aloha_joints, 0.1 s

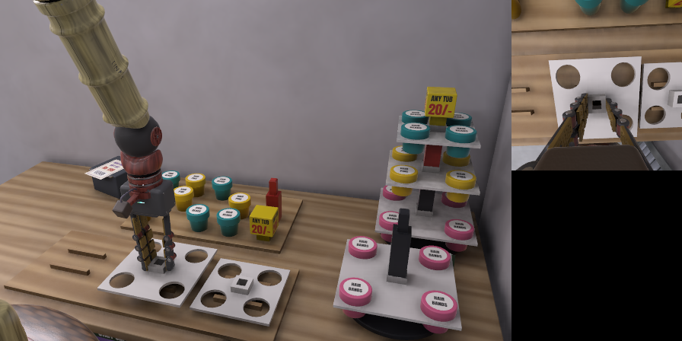R joints -7 3 44 108 0 24 -2, 448 48 63, 0 0 -100, 15 -99 0, 35. Torso joints 259. Base. Camera -122 -487 618, 80 42 -43, 45 -89 -4
[-0.114, 0.060, 0.774, 1.884, -0.006, 0.417, -0.030, 0.27, 0.259, 0.000, 0.000, 0.000]

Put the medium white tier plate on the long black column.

[-0.065, 0.004, 0.725, 1.904, -0.004, 0.504, -0.081, 0.19, 0.259, 0.000, 0.000, 0.000]
